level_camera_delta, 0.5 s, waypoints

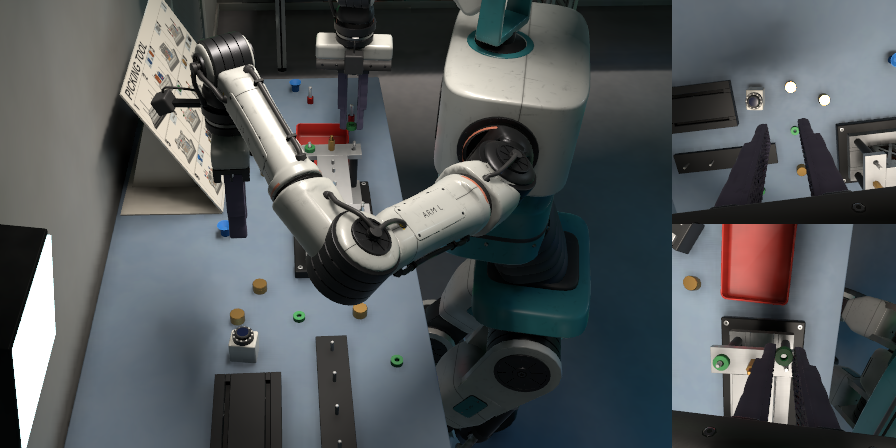R 41 815 1232, 0 100 1, 100 0 -3, 19. L -129 752 877, 0 100 0, -9 0 100, 32. Base. Camera 981, 1 65 76, 100 -2 0

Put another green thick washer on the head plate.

R506495475499500500481 L500500500500500500500 B500500500
